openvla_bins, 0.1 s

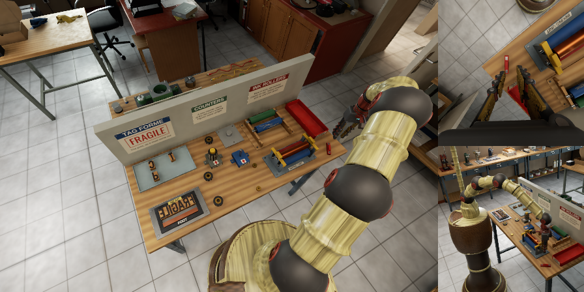R 625 -61 1024, -2 54 84, -99 -14 7, 28. Base. Camera 1001, 0 -53 -85

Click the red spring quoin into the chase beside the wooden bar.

133 136 144 128 129 131 55 128 128 128
